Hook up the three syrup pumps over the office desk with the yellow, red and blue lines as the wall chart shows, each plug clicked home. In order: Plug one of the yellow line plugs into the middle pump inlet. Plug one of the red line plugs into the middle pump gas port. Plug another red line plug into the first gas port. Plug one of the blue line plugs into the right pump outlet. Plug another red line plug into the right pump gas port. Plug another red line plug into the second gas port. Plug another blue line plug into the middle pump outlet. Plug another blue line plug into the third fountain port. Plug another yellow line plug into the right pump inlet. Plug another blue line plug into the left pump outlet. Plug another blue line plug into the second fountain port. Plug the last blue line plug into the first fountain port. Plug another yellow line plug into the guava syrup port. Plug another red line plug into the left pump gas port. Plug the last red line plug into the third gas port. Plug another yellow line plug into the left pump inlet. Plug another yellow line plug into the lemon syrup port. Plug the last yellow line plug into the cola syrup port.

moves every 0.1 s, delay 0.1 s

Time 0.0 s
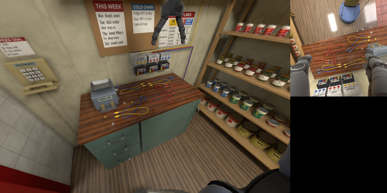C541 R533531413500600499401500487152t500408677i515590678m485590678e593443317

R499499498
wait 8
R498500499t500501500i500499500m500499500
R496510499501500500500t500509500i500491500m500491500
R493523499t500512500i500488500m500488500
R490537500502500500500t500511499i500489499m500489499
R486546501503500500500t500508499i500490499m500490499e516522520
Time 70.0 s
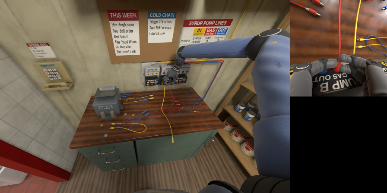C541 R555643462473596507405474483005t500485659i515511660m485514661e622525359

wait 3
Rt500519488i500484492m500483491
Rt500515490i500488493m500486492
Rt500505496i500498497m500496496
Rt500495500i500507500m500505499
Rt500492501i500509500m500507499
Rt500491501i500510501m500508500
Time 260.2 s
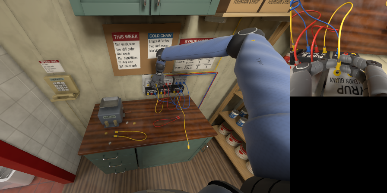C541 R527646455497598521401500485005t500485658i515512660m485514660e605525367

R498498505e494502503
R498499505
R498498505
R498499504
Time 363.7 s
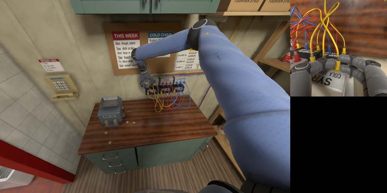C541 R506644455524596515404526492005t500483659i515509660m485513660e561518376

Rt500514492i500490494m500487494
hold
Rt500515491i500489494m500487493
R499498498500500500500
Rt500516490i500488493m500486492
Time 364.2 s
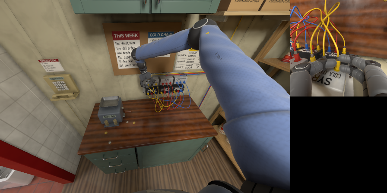C541 R506643455524596515404526491005t500483659i515509660m485513660e561518375

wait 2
Rt500515490
Rt500507496i500495497m500494497
Rt500499500i500501500m500501500
Rt500498500i500502500m500502500
Rt500497500i500503500m500503500
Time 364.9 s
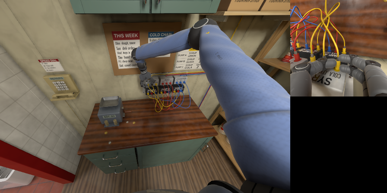C541 R506643455524596515404526490006t500483659i515510660m485513661e561518375

Rt500496500i500504500m500505500
Rt500494500i500509500m500508500
Rt500497500
Rt500499500i500506500m500506500
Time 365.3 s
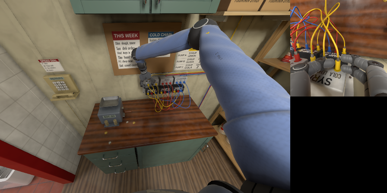C541 R506643455524596515404526491019t500477659i515517660m485519660e561518375

Rt500501500m500504500
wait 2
Rt500501500
R500499499500501500500
R501499498500503500500m500501501
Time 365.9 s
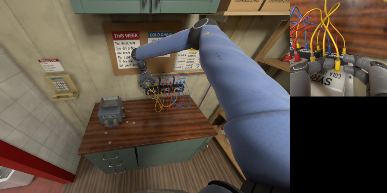C541 R506643455524596515404525491020t500478659i515520660m485522660e561518375

R501499497500503499500m500500501
R500499495500502499500
R499499495m500498500
Rm500498500
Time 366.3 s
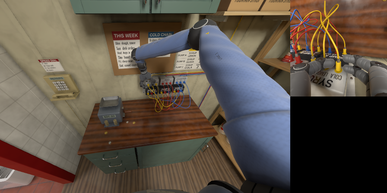C541 R507644454525596514404526494020t500479659i515520660m485522660e562518375

hold
hold
Rt500505500i500495500m500495500
Rm500495500
Ri500495500m500494500
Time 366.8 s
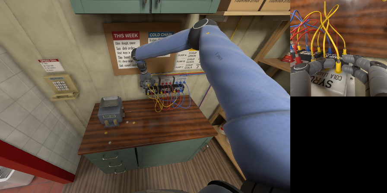C541 R507644454525596514404526494013t500482659i515517660m485518660e561518375

Rt500504500i500495500m500494500
Rt500499500i500495500m500494500
Ri500495500m500500499
Rt500498499i500495500
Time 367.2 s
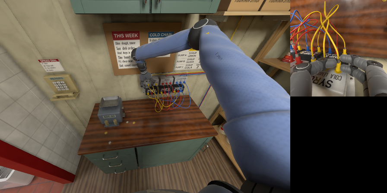C541 R507643454525596514404526494008t500482659i515511660m485514661e561518375

Rt500501499i500499500m500497499
Rt500504498i500499498m500495498
Ri500500499
Rt500504499i500499499m500495498
Rm500494498
Rt500504498i500498499
R500499500t500505498i500497499m500493497
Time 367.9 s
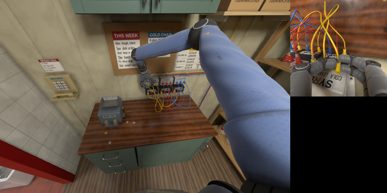C541 R507643454525596514404526494006t500484659i515509659m485514661e561518375

R499499502t500505497m500492496
R499499503
R499499504t500506497i500496498
R499498504t500507496m500491496
R499498505
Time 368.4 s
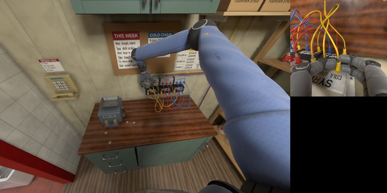C541 R507644455525596514404526494005t500484658i515509660m485514661e561519376

R499498506
R499498506t500509496i500494497m500490496
R499498507
Rt500510495m500489495
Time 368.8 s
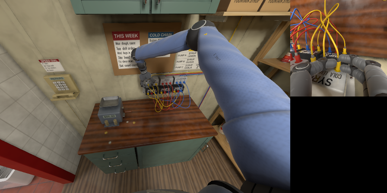C541 R507644456525596514404526493005t500484658i515509660m485514661e560519376

R499499506t500510494i500493496
R499499500
R499499500500501500500t500511494i500492496m500488494
hold
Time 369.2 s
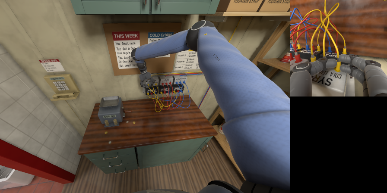C541 R507644456525596515404526493005t500484659i515509660m485514661e560519377

Rt500512493i500491495m500487494
hold
Rt500513492i500490494m500486493
R499498498500500500500
hold
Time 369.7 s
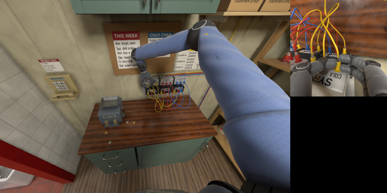C541 R507643455525596514404526493005t500484659i515509660m485514661e560519376

Rt500515491i500489494m500485492
hold
R499498498500500500500
Rt500516490i500488493m500484491
hold
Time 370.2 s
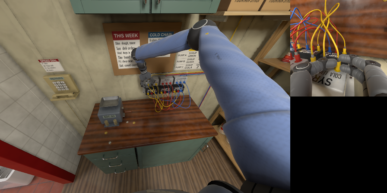C541 R507643455525596515404526492005t500484659i515509660m485514662e561518375

Rt500517489i500487492m500483490
hold
Rt500512492i500492494m500489493
Rt500501498i500503498m500499497
Rt500494500i500511499m500506498
Rt500492501i500512501m500507499
Rt500492501m500508500
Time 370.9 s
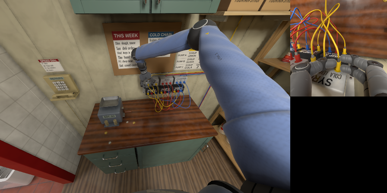C541 R507643454525596514404526492011t500482658i515515659m485516660e561518375

Rt500497500i500504501m500506500
Rm500504500
R499497498m500503500
R497489493501502500500t500501500
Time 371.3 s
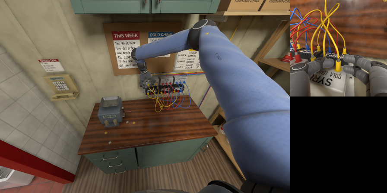C541 R507643454525596514404526492023t500477659i515521660m485523660e561518375

R496479485m500501501
R496473468500501501500m500498500e510472491
R496474451500500503500m500497500e519465487
R494484440499499504500e528477489
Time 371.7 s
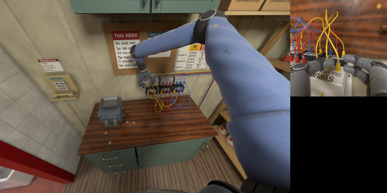C541 R505635445524596515403525494022t500478659i515521660m485523660e565511372

R491498436499499506500e530494494
R487511437498499506500e528505498
R483520439498498506500e521512501
R481526441498498506500e516517503
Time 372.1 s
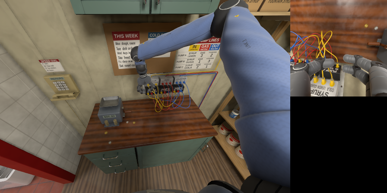C541 R500637416514598516402516492021t500478659i515521660m485521660e579505369

R480529441499499506500e513521505
R481529441499499507500e510522505
R481529442498498507500e508525506
R482528446498498506500e508535509
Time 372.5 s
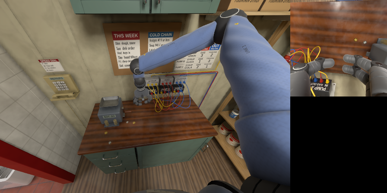C541 R492649391505599515401507490021t500478659i515521660m485521660e582513371

R483525451499499506500e505532508
R487520462499499505500
R491513475499499503500
R495506486
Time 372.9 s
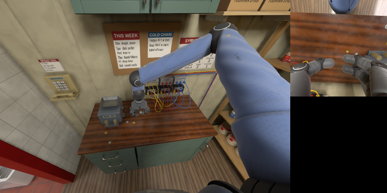C541 R486658375499599515401500488021t500478659i515521660m485521660e582522374

hold
hold
hold
hold
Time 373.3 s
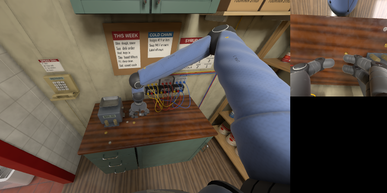C541 R486659374498599514401500488021t500478659i515521660m485521660e582523374

hold
hold
hold
hold
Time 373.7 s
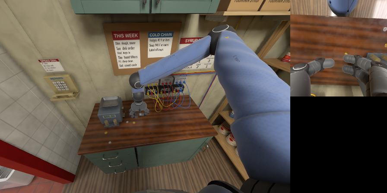C541 R486659374498599514401500488021t500478659i515521660m485521660e582523374

hold
hold
hold
hold
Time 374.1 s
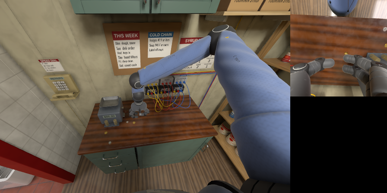C541 R486659374498599514401500488021t500478659i515521660m485521660e582523374

done
